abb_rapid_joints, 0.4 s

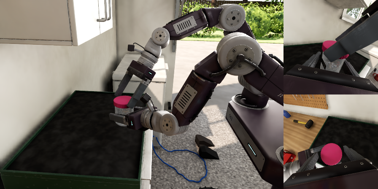R joints -8 28 87 27 35 -45, 589 -48 187, 48 33 -81, 56 -83 -1, 100. L joints -11 47 110 142 56 14, 601 -50 124, 71 -65 -27, -68 -73 -1, 79. Torso joints 734. Camera 485 643 515, 5 -91 -41, -100 -7 2
T_ROB_R: MoveAbsJ [-7.5,28.0,87.2,27.3,35.3,-44.7], vmax, fine, tool0;
T_ROB_R: g_MoveTo 99.8;
T_ROB_L: MoveAbsJ [-10.7,46.6,110.3,141.8,55.6,14.0], vmax, fine, tool0;
T_ROB_L: g_MoveTo 79.4;
Set_torso [733.6];

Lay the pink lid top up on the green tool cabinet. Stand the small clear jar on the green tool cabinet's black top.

T_ROB_R: MoveAbsJ [-6.4,29.7,84.8,30.1,37.9,-50.6], vmax, fine, tool0;
T_ROB_R: g_MoveTo 43.5;
T_ROB_L: MoveAbsJ [-8.6,47.7,107.3,134.2,56.0,18.1], vmax, fine, tool0;
T_ROB_L: g_MoveTo 69.4;
